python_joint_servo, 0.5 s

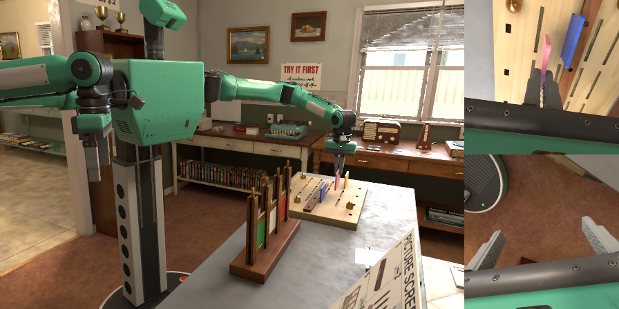R joints 101 81 -91 123 -83 98 -12, 437 -410 320, 0 0 -100, 82 -58 0, 110. L joints 79 67 -91 91 85 -79 -50, 587 478 146, 0 0 -100, -96 -28 0, 5. Torso joints 724. Base. Camera 1106 -704 527, -66 71 -25, 73 68 1
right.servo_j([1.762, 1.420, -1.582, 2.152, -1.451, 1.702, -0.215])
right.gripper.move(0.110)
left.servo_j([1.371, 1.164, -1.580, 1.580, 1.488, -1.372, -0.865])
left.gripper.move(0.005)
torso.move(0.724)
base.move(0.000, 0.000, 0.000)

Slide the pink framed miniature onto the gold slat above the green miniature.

right.servo_j([1.763, 1.420, -1.581, 2.152, -1.450, 1.703, -0.215])
left.servo_j([1.479, 1.032, -1.578, 1.716, 1.513, -1.484, -0.603])
left.gripper.move(0.000)
